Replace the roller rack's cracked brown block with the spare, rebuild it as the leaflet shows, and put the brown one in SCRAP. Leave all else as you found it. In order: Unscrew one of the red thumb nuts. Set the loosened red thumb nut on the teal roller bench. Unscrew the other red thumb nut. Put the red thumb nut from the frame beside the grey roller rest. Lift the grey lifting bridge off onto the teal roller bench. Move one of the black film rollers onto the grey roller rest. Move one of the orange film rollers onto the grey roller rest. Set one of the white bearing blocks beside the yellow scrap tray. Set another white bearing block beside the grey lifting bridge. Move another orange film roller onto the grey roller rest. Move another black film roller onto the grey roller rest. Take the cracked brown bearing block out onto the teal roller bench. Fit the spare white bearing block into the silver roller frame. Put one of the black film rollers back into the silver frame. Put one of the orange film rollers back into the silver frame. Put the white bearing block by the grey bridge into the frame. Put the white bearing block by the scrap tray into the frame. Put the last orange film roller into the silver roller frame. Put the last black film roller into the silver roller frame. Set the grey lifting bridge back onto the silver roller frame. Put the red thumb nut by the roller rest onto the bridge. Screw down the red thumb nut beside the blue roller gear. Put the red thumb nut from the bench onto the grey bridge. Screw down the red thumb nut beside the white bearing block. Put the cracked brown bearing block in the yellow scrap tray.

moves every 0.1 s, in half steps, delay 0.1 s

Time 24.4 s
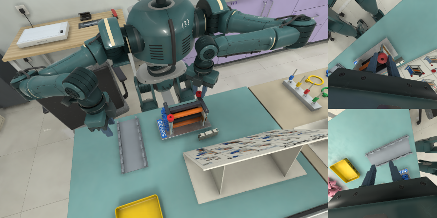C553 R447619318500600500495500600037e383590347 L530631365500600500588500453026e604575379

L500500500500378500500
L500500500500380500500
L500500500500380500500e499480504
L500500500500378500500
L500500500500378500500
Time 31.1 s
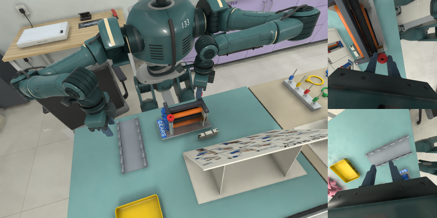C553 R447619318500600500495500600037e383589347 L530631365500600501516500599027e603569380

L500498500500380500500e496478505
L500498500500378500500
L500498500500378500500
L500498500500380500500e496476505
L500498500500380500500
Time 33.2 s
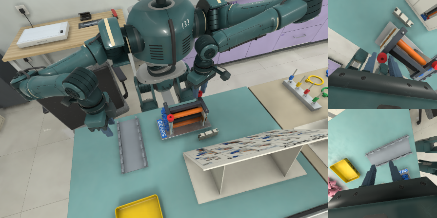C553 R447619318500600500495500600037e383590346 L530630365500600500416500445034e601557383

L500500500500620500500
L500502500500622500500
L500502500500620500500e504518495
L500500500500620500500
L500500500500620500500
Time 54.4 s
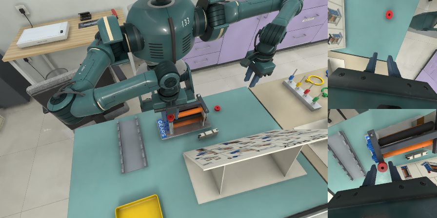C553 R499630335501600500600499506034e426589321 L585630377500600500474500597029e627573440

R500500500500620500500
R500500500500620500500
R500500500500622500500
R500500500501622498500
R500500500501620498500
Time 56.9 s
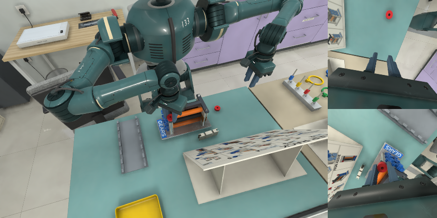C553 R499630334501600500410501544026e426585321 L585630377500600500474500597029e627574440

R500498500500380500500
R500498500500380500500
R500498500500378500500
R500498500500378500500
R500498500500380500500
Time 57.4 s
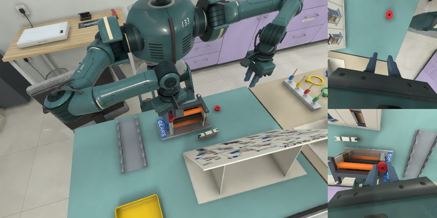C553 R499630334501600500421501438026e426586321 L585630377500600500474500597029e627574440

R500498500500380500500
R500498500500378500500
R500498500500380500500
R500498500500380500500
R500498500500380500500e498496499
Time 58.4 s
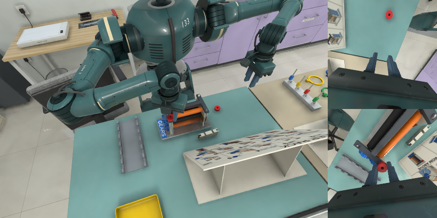C553 R499630335500600501597500475026e427588321 L585630377500600500474500597029e627574440

R500498500500378500500
R500498500500378500500
R500498500500378500500e500496500
R500498500500380500500
R500498500500388500508
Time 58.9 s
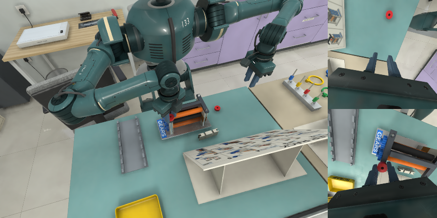C553 R499630335500600500564500577026e427589321 L585630377500600500474500597029e627574440

R500498500500428500500
hold
R500500500500496500500
hold
hold
R500502500500550500500
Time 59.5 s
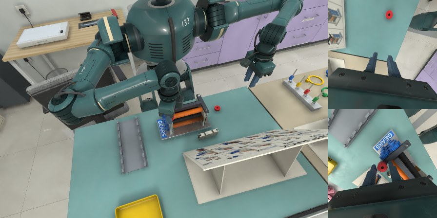C553 R499630334500600500526500596034e427589321 L585630377500600500474500597029e627573440

R500502500500600500500
R500500500500620500500
R500500500500620500500
R500500500500620500500e498492499
R500500500500620500500
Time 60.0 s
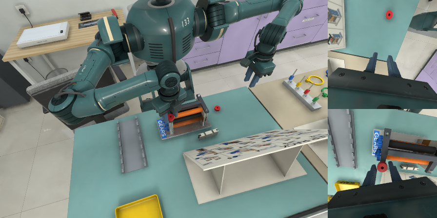C553 R499630334500600500588500548034e427589321 L585630377500600500474500597029e627573440

R500498500501622498500
R500498500501622498500
R500500500500620500500
R500500500500620500500
R500500500500620500500
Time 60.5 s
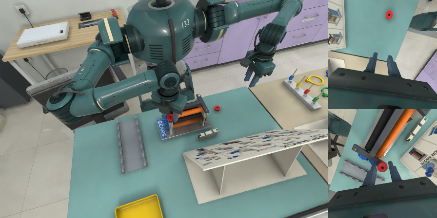C553 R499630334501600500582500443034e427588321 L585630377500600500474500597029e627574440

R500500500500622500500
R500500500500620500500e500492500
R500500500500620500500
R500500500500620500500
R500500500501622498500
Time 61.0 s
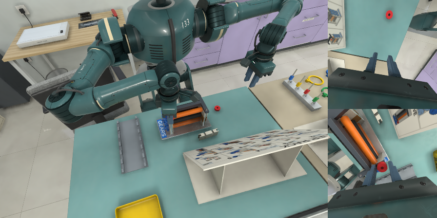C553 R499630334501600500484500401034e426586321 L585630377500600500474500597029e627574440

R500500500500622500500
R500500500500620500500
R500500500500620500500
R500500500500620500500e498490499
R500500500500620500500
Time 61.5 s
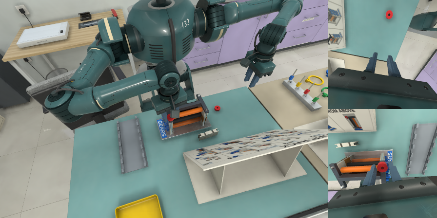C553 R499630334501600500404501471034e426586321 L585630377500600500474500597029e627574440

R500500500500620500500
R498502499500622500500
R498500499500614500489
R500500500500570500500
R500500500500526500500
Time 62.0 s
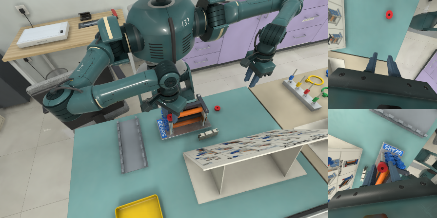C553 R499630334501600500430501572030e426585321 L585630377500600500474500597029e627574440

hold
hold
hold
R500500500500450500500
R500500500500400500500
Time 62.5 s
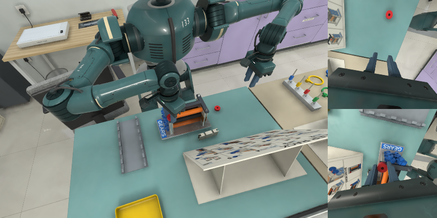C553 R499630334501600500436501577027e426585321 L585630377500600500474500597029e627574440

R500500500500380500500e497498501
R500500500500380500500
R499500502500380500500
R499500502500380500500
R499500502500380500500
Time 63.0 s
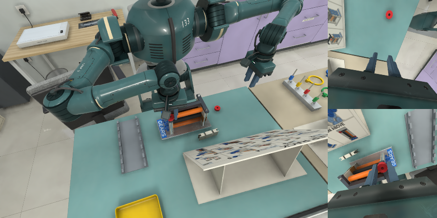C553 R499630334501600500402501478027e426585321 L585630377500600500474500597029e627574440

R499500502500380500500
R499500502500378500500
R497500501500378500500
R497500501500378500500
R498500499500378500500
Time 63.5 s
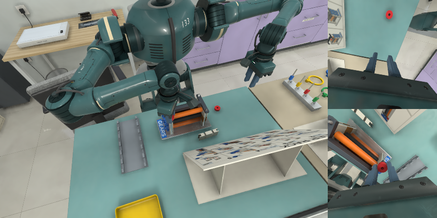C553 R499630334501600501476501403027e426587321 L585630377500600500474500597029e627574440

R498500499500380500500e500496500
R498500499498380499500
R498500499498380499500
R498500499498378499500
R498500499498378499500
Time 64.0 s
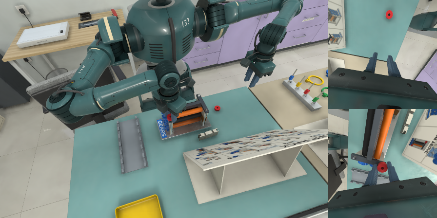C553 R499630335501600501577500436027e426587321 L585630377500600500474500597029e627574440

R499500497500380500500
R499500497500380500500
R499500497498380499500
R501500498498380499500
R501500498498380499500
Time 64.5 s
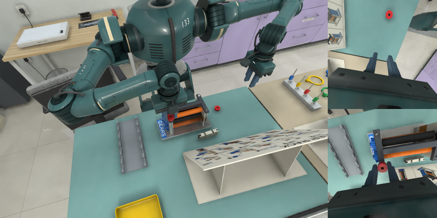C553 R499630335501600501591499541027e427589321 L585630377500600500474500597029e627574440

R501500498498378499500
R501500498498386499510e502496501
R501500498500428500507
hold
hold
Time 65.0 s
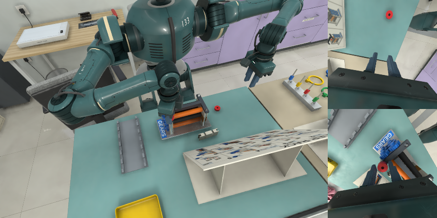C553 R499630334501600501527499596034e427589321 L585630377500600500474500597029e627573440

hold
hold
R500498500500548500500
R500500500500598500500
R500500500500620500500
R500500500500622500500
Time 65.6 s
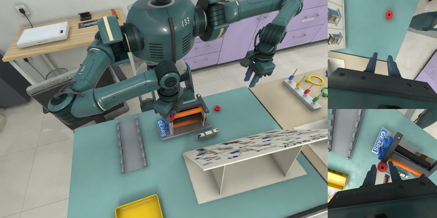C553 R499630334501600500567499575034e427589321 L585630377500600500474500597029e627573440

R500500500500620500500
R500500500500620500500e500490500
R500500500500622500500
R500500500500620500500
R500500500500620500500
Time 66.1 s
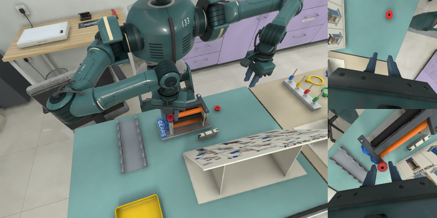C553 R499630334501600500596500472034e427588321 L585630377500600500474500597029e627573440

R500500500501622498500
R502500501501622498500
R500500500500620500500e498490499
R500500500500620500500
R500500500500620500500
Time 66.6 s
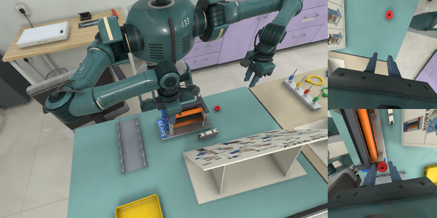C553 R499630334501600500517500402034e426587321 L585630377500600500474500597029e627574440

R500500500500620500500
R500500500500622500500
R500500500500620500500
R500500500500620500500
R500500500500622500500
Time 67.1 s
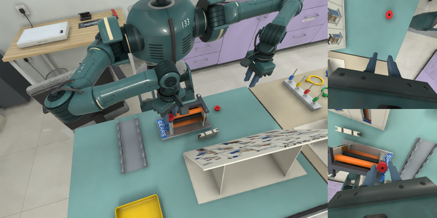C553 R499630334501600500419501441034e426586321 L585630377500600500474500597029e627574440

R500500500500622500500
R500500500500620500500e500490500
R500500500500620500500
R500500500500620500500
R500500500500612500489
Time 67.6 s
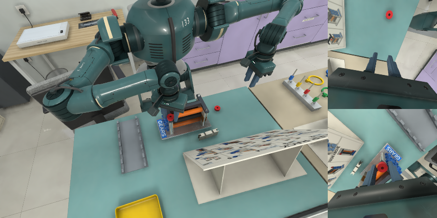C553 R499630334501600500412501547034e426584321 L585630377500600500474500597029e627573440

R500500500500572500500
hold
R500500500500504500500
hold
hold
R500500500500452500500
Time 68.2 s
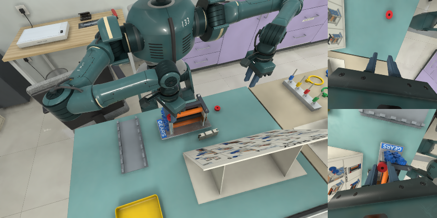C553 R499630334500600500439500579027e426584321 L585630377500600500474500597029e627573440

R500500500500404500500
R500500500500386500500
R500500500500384500500e497498501
R500500500500384500500
R500500500500384500500
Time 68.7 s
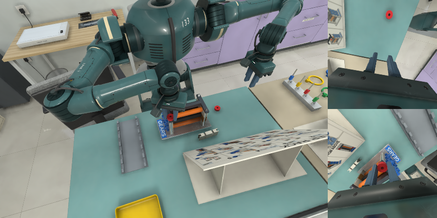C553 R499630334501600500401501515027e426585321 L585630377500600500474500597029e627574440

R500500500500384500500
R500500500500384500500
R500500500500384500500
R500500500500384500500
R500500500500384500500
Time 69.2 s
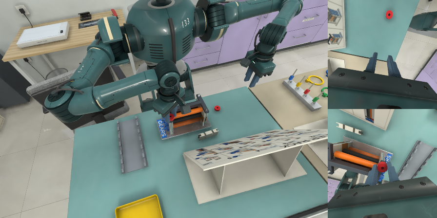C553 R499630334501600500440501420027e426586321 L585630377500600500474500597029e627574440

R498500499500384500500
R498500499500382500500
R498500499500382500500e502500501
R498500499500384500500
R498500499500384500500
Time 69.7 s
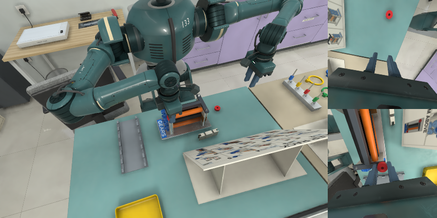C553 R499630335501600501542500409027e426587321 L585630377500600500474500597029e627574440

R498500499500384500500
R498500499500384500500
R500500500500384500500
R501500498498384499500e500496500
R501500498498384499500
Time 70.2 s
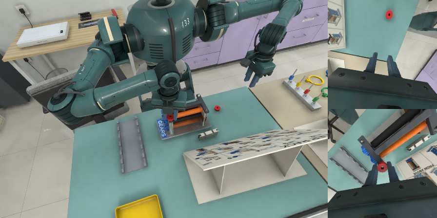C553 R499630335501600501600499493027e427589321 L585630377500600500474500597029e627574440

R501500498500384500500
R501500498500384500500
R500500500500384500500
R500500500498384499500
R500500500498392499500
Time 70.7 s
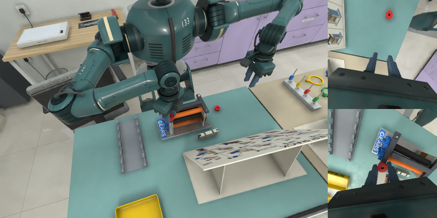C553 R499630334501600501554499584027e427589321 L585630377500600500474500597029e627573440

R500496500500432500500
R500494500500474500500
hold
hold
hold
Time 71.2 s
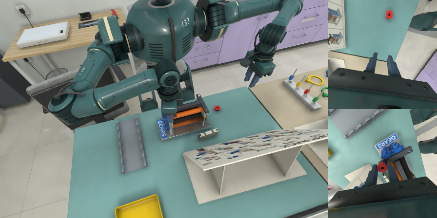C553 R499629334501600500504500600027e427589321 L585630377500600500474500597029e627573440

R495476496500504500500
R484458486500510500500e484458503 Le500502500
R457480460499526502500e449462512
R431520436502544501500e422492524
R418544425502554501500
